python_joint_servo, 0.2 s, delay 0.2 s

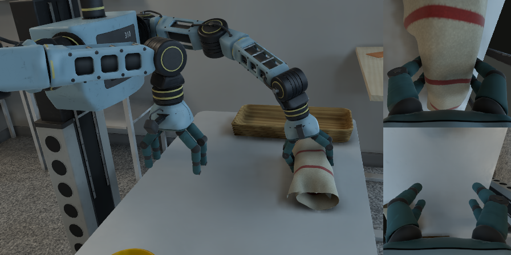R joints 127 71 -125 127 -80 84 52, 383 -270 176, 0 0 -100, -100 1 0, 91, tips 19 -53 131, 19 54 131, -19 54 131, -19 -54 131. L joints 88 -7 -118 37 -82 61 51, 640 10 50, 27 3 -96, 96 8 28, 74, tips 18 46 131, 19 -45 131, -19 -44 131, -19 47 131. Torso joints 632. Base. Camera 670 -853 530, -35 85 -40, 93 35 -9
right.servo_j([2.218, 1.239, -2.175, 2.208, -1.402, 1.466, 0.912])
right.gripper.move(0.091)
right.move_thumb(0.019, -0.053, 0.131)
right.move_index(0.019, 0.054, 0.131)
right.move_middle(-0.019, 0.054, 0.131)
right.move_ring(-0.019, -0.054, 0.131)
left.servo_j([1.536, -0.121, -2.058, 0.649, -1.428, 1.071, 0.893])
left.gripper.move(0.074)
left.move_thumb(0.018, 0.046, 0.131)
left.move_index(0.019, -0.045, 0.131)
left.move_middle(-0.019, -0.044, 0.131)
left.move_ring(-0.019, 0.047, 0.131)
torso.move(0.632)
base.move(0.000, 0.000, 0.000)

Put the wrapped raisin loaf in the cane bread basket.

right.servo_j([2.218, 1.238, -2.175, 2.210, -1.402, 1.466, 0.915])
right.move_thumb(0.019, -0.054, 0.131)
right.move_index(0.019, 0.055, 0.131)
left.servo_j([1.752, 0.242, -2.020, 1.128, -1.370, 1.043, 0.518])
left.gripper.move(0.059)
left.move_thumb(0.018, 0.038, 0.131)
left.move_index(0.019, -0.032, 0.131)
left.move_middle(-0.019, -0.031, 0.130)
left.move_ring(-0.019, 0.035, 0.132)
